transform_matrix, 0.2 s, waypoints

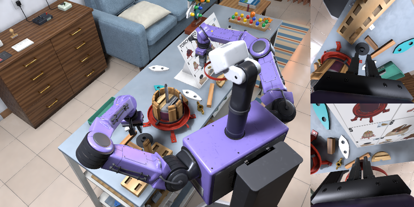R 641 -300 181, 0 0 -100, 43 -90 0, 11. L 423 230 183, 7 -14 -99, 52 85 -9, 22. Base. Camera -360 457 1206, 63 -27 -73, -49 -87 -10
right matrix: 0.902 0.431 -0.001 0.641 0.431 -0.902 0.000 -0.300 -0.001 -0.001 -1.000 0.181; gripper: 0.011
left matrix: -0.848 0.525 0.071 0.423 0.512 0.847 -0.143 0.230 -0.136 -0.085 -0.987 0.183; gripper: 0.022
base: 0.000 0.000 0.000

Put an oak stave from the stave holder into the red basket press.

right matrix: 0.902 0.431 -0.007 0.640 0.431 -0.902 -0.003 -0.300 -0.008 0.000 -1.000 0.181; gripper: 0.000
left matrix: -0.492 0.871 0.005 0.375 0.870 0.492 -0.021 0.219 -0.021 -0.006 -1.000 0.190
